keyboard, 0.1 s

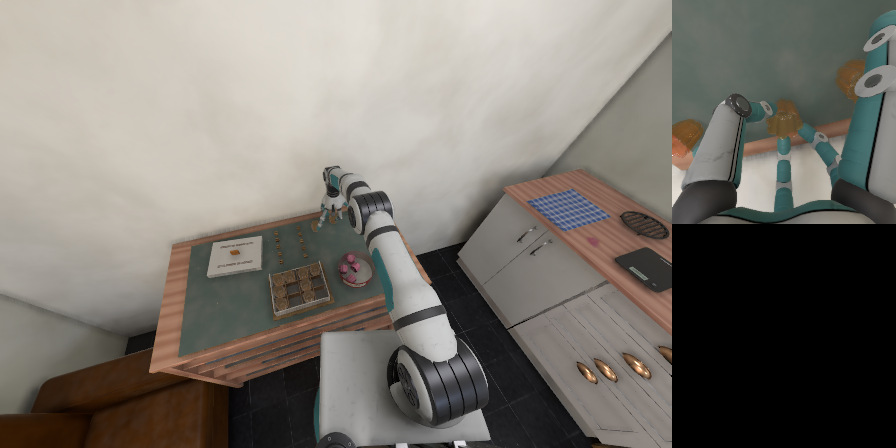R -12 838 746, 0 100 1, -58 -1 81, 37, tips 0 -26 146, 111 -36 131, 16 22 146, -15 21 146, -107 -35 134. Base. Camera 899, 0 77 64, 100 0 0

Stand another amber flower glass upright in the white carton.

> x16 thumb 0 1 0 index -1 0 1 middle 0 -1 0 little 1 1 2
